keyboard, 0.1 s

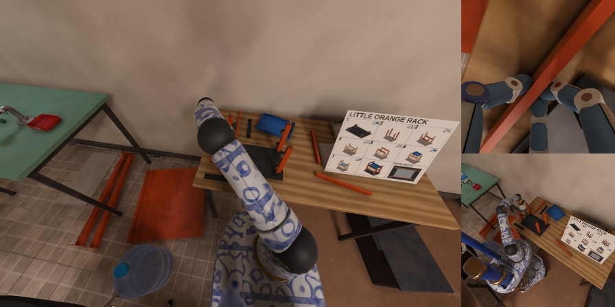R -70 666 548, 14 99 -2, 98 -14 -15, 5, tips 0 -16 145, 2 6 144, -7 5 142. Base. Camera 1445, 0 81 58, 100 0 0

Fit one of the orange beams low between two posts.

> r4 z20
